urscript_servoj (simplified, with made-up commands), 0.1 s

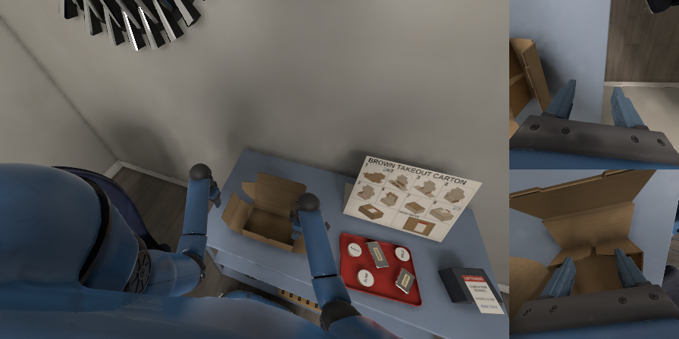R joints -26 11 87 0 -98 -65, 462 -30 883, 1 0 -100, -100 -2 -1, 65. L joints 22 5 98 1 -100 -31, 450 360 899, 5 0 -100, 16 99 1, 59. Torso joints 782. Base. Head 20 52. Camera 99 26 1701, 58 21 -79, 34 -94 0
right: servoj([-0.4531, 0.1897, 1.5247, -0.0032, -1.7076, -1.1390])
right: rq_move(77)
left: servoj([0.3808, 0.0883, 1.7047, 0.0177, -1.7442, -0.5376])
left: rq_move(95)
set_torso([0.782])
set_base([0.000, 0.000, 0.0000])
set_head([0.3519, 0.9085])

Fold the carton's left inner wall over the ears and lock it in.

right: servoj([-0.4509, 0.1917, 1.5003, 0.0014, -1.6920, -1.1404])
right: rq_move(76)
left: servoj([0.3783, 0.1260, 1.5655, 0.0034, -1.6852, -0.4039])
set_base([0.000, 0.000, -0.0002])
set_head([0.3529, 0.9084])
